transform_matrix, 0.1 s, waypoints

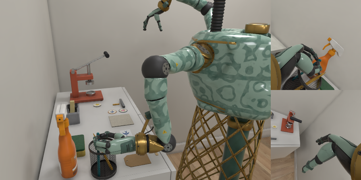R 418 -185 376, 0 0 -100, 100 0 0, 81, tips 13 -10 103, 18 89 104, 3 90 105. L 255 507 130, 100 -6 -5, -6 -100 -1, 0, tips 15 -29 91, 18 -43 92, 6 -37 58. Camera -107 905 482, 47 -81 -36, -86 -50 0
right matrix: 0.001 1.000 -0.002 0.418 1.000 -0.001 -0.002 -0.185 -0.002 -0.002 -1.000 0.376; gripper: 0.081; thumb: 0.013 -0.010 0.103; index: 0.018 0.089 0.104; middle: 0.003 0.090 0.105
left matrix: 0.045 -0.063 0.997 0.255 -0.011 -0.998 -0.063 0.507 0.999 -0.008 -0.046 0.130; gripper: 0.000; thumb: 0.015 -0.029 0.091; index: 0.018 -0.043 0.092; middle: 0.006 -0.037 0.058

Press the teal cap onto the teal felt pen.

right matrix: 0.001 1.000 0.000 0.418 1.000 -0.001 -0.001 -0.185 -0.001 0.000 -1.000 0.375
left matrix: 0.096 -0.038 0.995 0.269 0.079 -0.996 -0.046 0.509 0.992 0.083 -0.092 0.131; thumb: 0.016 -0.034 0.089; index: 0.017 -0.038 0.089
